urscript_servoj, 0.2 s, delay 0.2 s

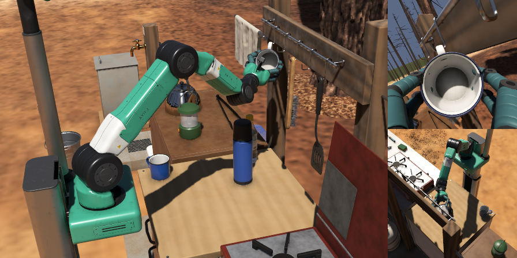R joints -22 44 90 -30 -57 134, 728 386 473, 67 73 14, 71 -59 -38, 70, tips 19 -45 146, 18 41 146, -18 43 147, -18 -44 146. Torso joints 977. Camera 89 -1239 1072, 18 88 -45, 97 -23 -5
servoj([-0.3873, 0.7662, 1.5710, -0.5244, -0.9879, 2.3339])
rq_move(113)
set_thumb([0.019, -0.045, 0.146])
set_index([0.018, 0.041, 0.146])
set_middle([-0.018, 0.043, 0.147])
set_ring([-0.018, -0.044, 0.146])
set_torso([0.977])

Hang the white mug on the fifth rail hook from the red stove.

servoj([-0.3874, 0.7678, 1.5719, -0.5224, -0.9900, 2.3318])
rq_move(110)
set_thumb([0.019, -0.047, 0.146])
set_index([0.018, 0.044, 0.146])
set_middle([-0.018, 0.045, 0.147])
set_ring([-0.018, -0.046, 0.146])
